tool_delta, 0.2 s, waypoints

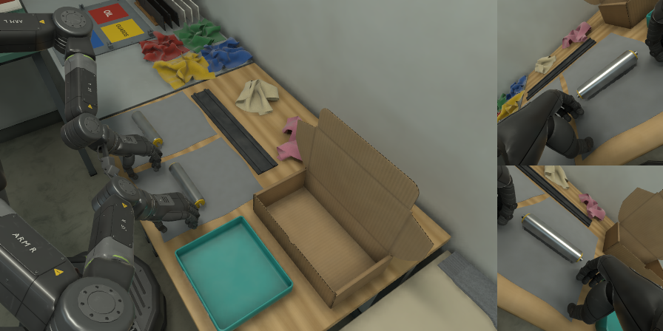R -183 810 513, 0 100 0, 84 0 54, 44, tips 14 17 125, 21 76 125, 4 76 125, -13 77 121, -28 79 110. L -287 810 680, 1 100 0, -84 1 -54, 44, tips 16 -17 125, 21 -76 126, 4 -77 126, -13 -77 121, -28 -79 109. Base. Camera 841, 0 76 65, 100 0 0

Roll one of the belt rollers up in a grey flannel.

R500500505500500500501t500500500i500501500m500501500r500500500l500500500 L500500505499500499499t500500500i500500500m500500500r500500500l500500500 B500500500
